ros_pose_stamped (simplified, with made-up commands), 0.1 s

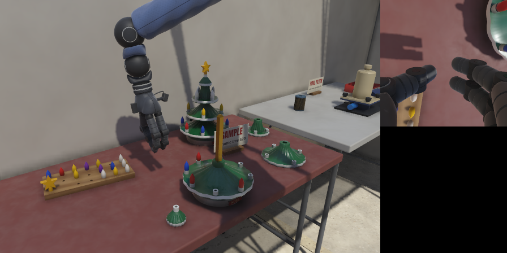R 709 -560 859, -19 1 -98, -78 60 16, 19, tips 0 -22 176, 15 20 178, -15 20 178. Base. Camera 337 239 1268, 28 -89 -37, -95 -30 0
pose: {position: {x: 0.7091, y: -0.5601, z: 0.8585}, orientation: {x: 0.442, y: -0.892, z: -0.048, w: 0.081}}
gripper: {position: 0.0190}
thumb: {thumb_x: 0.0000, thumb_y: -0.0216, thumb_z: 0.1764}
index: {index_x: 0.0152, index_y: 0.0202, index_z: 0.1779}
middle: {middle_x: -0.0152, middle_y: 0.0197, middle_z: 0.1777}
base: {forward: 0.0000, left: 0.0000, turn_left: 0.000}

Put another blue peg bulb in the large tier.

pose: {position: {x: 0.7592, y: -0.5452, z: 0.8486}, orientation: {x: 0.454, y: -0.887, z: -0.046, w: 0.077}}
thumb: {thumb_x: 0.0000, thumb_y: -0.0217, thumb_z: 0.1764}
index: {index_x: 0.0152, index_y: 0.0201, index_z: 0.1780}
middle: {middle_x: -0.0152, middle_y: 0.0194, middle_z: 0.1777}
base: {forward: 0.0001, left: 0.0000, turn_left: -0.001}
